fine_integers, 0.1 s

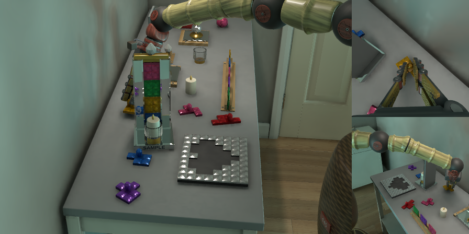R 680 -531 56, 43 29 -85, 54 -84 -1, 16. Base. Camera 743 884 871, -13 -84 -54, -99 15 0
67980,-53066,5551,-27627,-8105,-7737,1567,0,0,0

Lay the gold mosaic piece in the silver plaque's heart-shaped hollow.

67124,-52589,7551,-28156,-7080,-7763,0,-1,1,0
